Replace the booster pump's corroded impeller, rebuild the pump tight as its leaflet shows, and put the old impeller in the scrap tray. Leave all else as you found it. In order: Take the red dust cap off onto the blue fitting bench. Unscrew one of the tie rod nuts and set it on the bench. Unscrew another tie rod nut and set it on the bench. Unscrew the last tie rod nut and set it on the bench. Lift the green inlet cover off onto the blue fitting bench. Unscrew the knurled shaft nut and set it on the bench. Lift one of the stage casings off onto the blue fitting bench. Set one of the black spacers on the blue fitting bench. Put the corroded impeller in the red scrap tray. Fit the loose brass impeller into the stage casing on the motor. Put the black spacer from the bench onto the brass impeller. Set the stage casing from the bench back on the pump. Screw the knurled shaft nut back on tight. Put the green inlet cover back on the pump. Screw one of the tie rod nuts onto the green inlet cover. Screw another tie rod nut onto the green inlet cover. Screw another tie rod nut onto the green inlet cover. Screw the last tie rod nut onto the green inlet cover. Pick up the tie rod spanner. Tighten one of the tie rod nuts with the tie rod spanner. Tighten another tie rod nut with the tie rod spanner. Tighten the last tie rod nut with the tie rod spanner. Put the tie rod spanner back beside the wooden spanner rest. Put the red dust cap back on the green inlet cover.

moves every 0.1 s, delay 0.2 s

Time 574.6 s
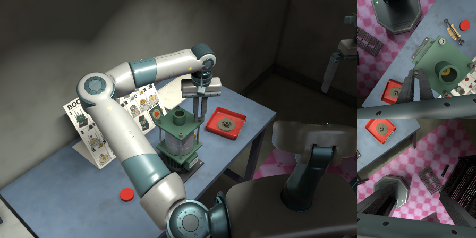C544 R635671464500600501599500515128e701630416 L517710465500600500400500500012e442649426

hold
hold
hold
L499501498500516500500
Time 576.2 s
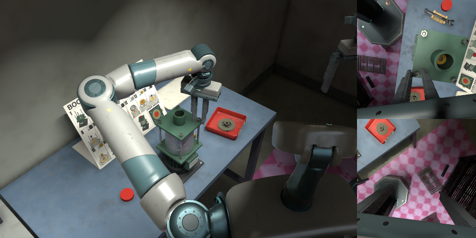C544 R635671464500600501599500515128e701630416 L517710464500600500407500537024e442651426

hold
L500489499500495500500
L498478496500486499500
L492470483500469499500
L483470466500451499500e482472470
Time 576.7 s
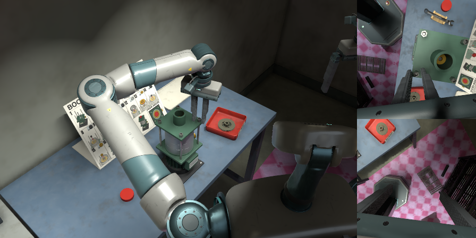C544 R635671464500600501599500515128e701630416 L517706464500600500405500531024e442649426

L474479448500438500500e470472457
L467488435500431500500e462475447
L463496428500429500500e458480441
L461499425500428499500e457485436
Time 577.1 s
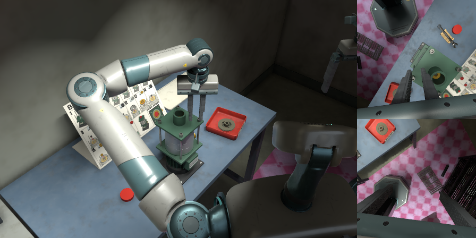C544 R635671464500600501599500515128e701630416 L511700453500600501402500479024e435641415

L460501424499427499500e457489431
L458503425499427499500e458496428
L454508434499427499500e458505427
L450516446499427499503e460517431
